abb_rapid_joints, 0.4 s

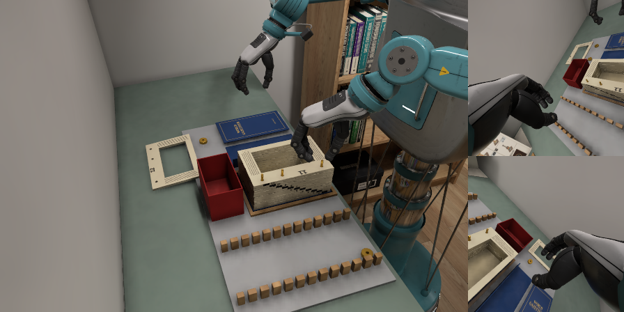R joints 81 42 -73 119 50 -86 68, 483 -137 262, 1 2 -100, 100 9 1, 45, tips 15 17 124, 23 77 125, 7 77 125. L joints 110 62 -98 115 81 -60 32, 482 230 312, 0 0 -100, -90 43 0, 20, tips 15 -29 124, 24 -64 126, 7 -64 125. Torso joints 398. Base. Camera 756 698 748, -18 -75 -64, -96 28 -5
T_ROB_R: MoveAbsJ [80.6,42.3,-73.2,119.4,50.4,-86.3,67.9], vmax, fine, tool0;
T_ROB_R: g_MoveTo 44.6;
T_ROB_R: Set_thumb [14.6,17.2,124.2];
T_ROB_R: Set_index [23.5,76.7,125.5];
T_ROB_R: Set_middle [6.6,77.0,124.8];
T_ROB_L: MoveAbsJ [109.8,62.1,-98.1,115.4,80.9,-59.7,31.9], vmax, fine, tool0;
T_ROB_L: g_MoveTo 20.4;
T_ROB_L: Set_thumb [14.9,-28.9,124.4];
T_ROB_L: Set_index [24.0,-64.4,125.6];
T_ROB_L: Set_middle [6.8,-64.1,125.1];
Set_torso [398.4];
Set_base [0.0,0.0,0.0];

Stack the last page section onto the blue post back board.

T_ROB_R: MoveAbsJ [82.9,46.2,-69.8,103.4,58.6,-77.3,46.8], vmax, fine, tool0;
T_ROB_R: g_MoveTo 44.9;
T_ROB_R: Set_thumb [14.7,17.0,124.2];
T_ROB_R: Set_middle [6.6,77.2,124.8];
T_ROB_L: g_MoveTo 20.5;
T_ROB_L: Set_thumb [15.0,-28.7,124.1];
T_ROB_L: Set_index [23.9,-65.0,125.6];
T_ROB_L: Set_middle [6.8,-64.7,125.0];
